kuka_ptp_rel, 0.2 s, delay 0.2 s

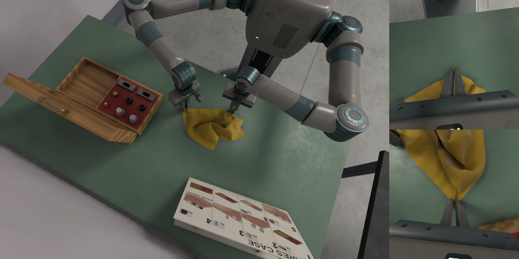R joints 96 45 -94 111 -87 88 0, 569 -224 13, 1 1 -100, 91 -41 0, 10. L joints 96 15 -94 114 94 -86 101, 475 -20 14, 1 0 -100, -4 100 0, 5. Torso joints 557. Base. Camera 940 -21 900, -32 -12 -94, -46 89 4

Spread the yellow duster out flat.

R: PTP_REL {A1 0.40, A2 0.05, A3 0.25, A4 0.05, A5 0.37, A6 0.24, A7 0.25}
R: GRIP(5.2)
L: PTP_REL {A1 0.44, A2 0.08, A3 0.39, A4 0.03, A5 0.52, A6 -0.29, A7 -0.77}
L: GRIP(5.3)
